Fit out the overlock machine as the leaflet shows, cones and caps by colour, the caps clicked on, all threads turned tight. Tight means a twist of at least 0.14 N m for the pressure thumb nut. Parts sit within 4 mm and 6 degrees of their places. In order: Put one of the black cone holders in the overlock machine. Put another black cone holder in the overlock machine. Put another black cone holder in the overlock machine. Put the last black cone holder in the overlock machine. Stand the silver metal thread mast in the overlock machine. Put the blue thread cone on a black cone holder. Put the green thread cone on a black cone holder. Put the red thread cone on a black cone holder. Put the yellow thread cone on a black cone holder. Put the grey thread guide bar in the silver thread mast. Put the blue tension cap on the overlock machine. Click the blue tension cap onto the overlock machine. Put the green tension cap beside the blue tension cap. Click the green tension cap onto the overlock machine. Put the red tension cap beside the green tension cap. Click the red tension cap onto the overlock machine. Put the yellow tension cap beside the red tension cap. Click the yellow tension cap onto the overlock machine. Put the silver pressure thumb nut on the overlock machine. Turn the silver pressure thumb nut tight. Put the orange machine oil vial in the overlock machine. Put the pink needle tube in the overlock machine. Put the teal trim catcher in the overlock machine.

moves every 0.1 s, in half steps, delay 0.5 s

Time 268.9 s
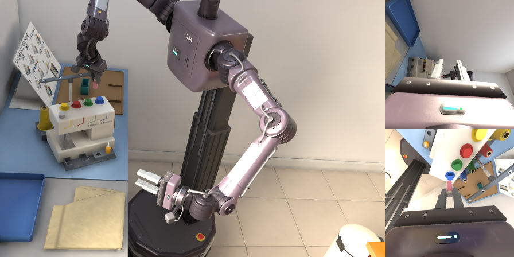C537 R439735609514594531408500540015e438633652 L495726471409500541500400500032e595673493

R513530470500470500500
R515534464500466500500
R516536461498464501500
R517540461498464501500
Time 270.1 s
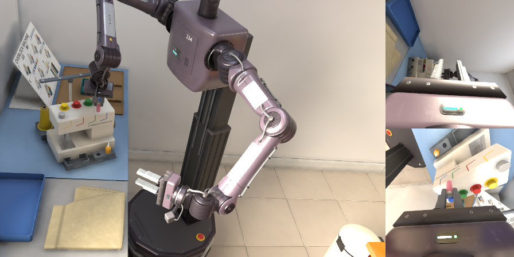C537 R446754591495594534401500486015e441640627 L495726471409500541500400500032e595673493

R506600493500492500500e515596479
R506586493500492502500e518586486
R503568495498494501500e516570492
R503548497498496500500e514550495
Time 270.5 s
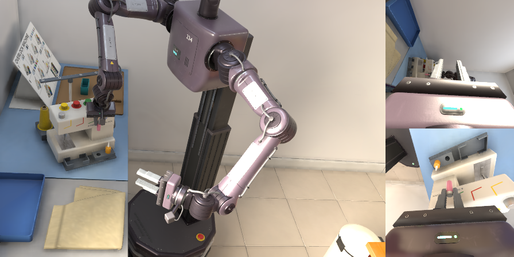C537 R447775586490594533404500471015e443655616 L495726471409500541500400500032e595673493

R502530500500496500500e512532495
R501512502
R501502502
hold
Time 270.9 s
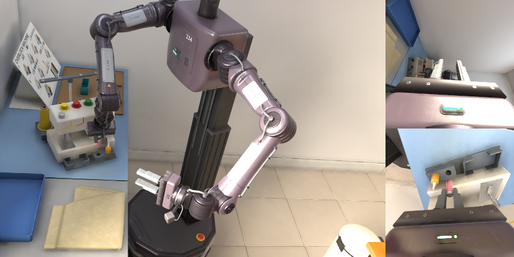C537 R448797583488594532406500465015e446679612 L495726471409500541500400500032e595673492

hold
hold
R501504502498500500500
R501508502e501514504
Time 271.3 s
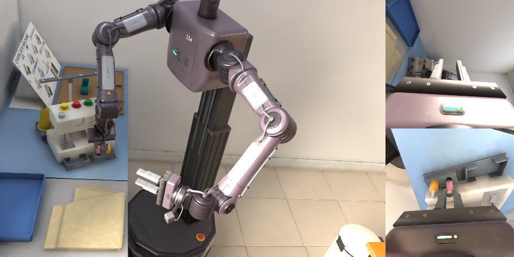C537 R449802583488594532407500463015e447683611 L494726471409500541500400500032e595673493

R501510504e503520505
R501510502e505520503
R501510502e506520501
R501510504e506518499
R501510502e506518501
R500510502e506518501
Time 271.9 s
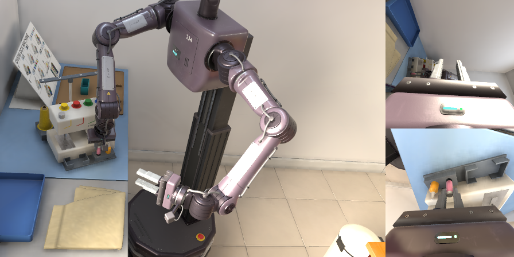C537 R449803583488594531407500463015e447685612 L495726471409500541500400500032e595673493

R501510504e506516499
R501508502
R501510502
R500508502
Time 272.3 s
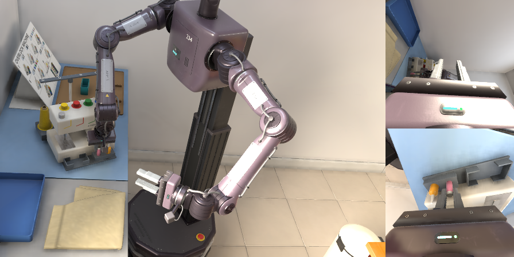C537 R449805583488594532407500463015e447688613 L495726471409500541500400500032e595673493

R500504502
hold
hold
R501498502500500500511
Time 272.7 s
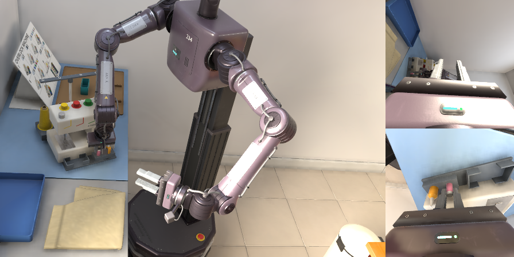C537 R449808583488594532407500463015e448691614 L495726471409500541500400500032e595673493

hold
hold
hold
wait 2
R501496504
